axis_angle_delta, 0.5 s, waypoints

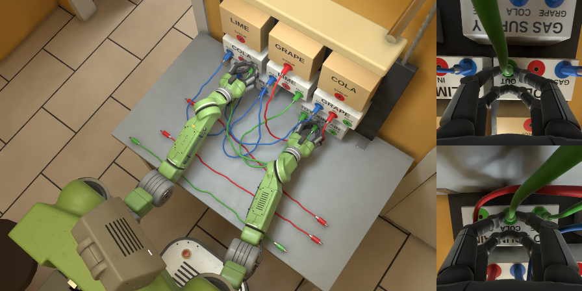R 773 -97 82, 95 0 -31, 0 100 0, 10, tips 18 -11 144, 18 15 145, -18 4 142, -18 -4 142. L 778 191 211, 96 0 -27, 0 100 0, 10, tips 18 11 145, 18 -15 146, -18 -4 142, -18 4 142. Base. Camera 131 -306 1571, 24 28 -93, 60 -79 -9

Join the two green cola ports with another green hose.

right position: 1.8 -0.2 0.9; rotation: -0.02 0.79 0.61 2.2; gripper: 0.0; thumb: 0.0 3.9 -3.0; index: 0.0 -5.4 -4.9; middle: 0.0 -4.5 -4.5; ring: 0.0 4.5 -4.5
left position: 1.5 0.0 0.2; rotation: -0.11 -0.46 -0.88 2.4; gripper: 0.1; thumb: 0.0 -4.0 -3.1; index: 0.0 5.5 -5.2; middle: 0.0 4.5 -4.4; ring: 0.0 -4.5 -4.4
base: -0.1 0.0 0.0
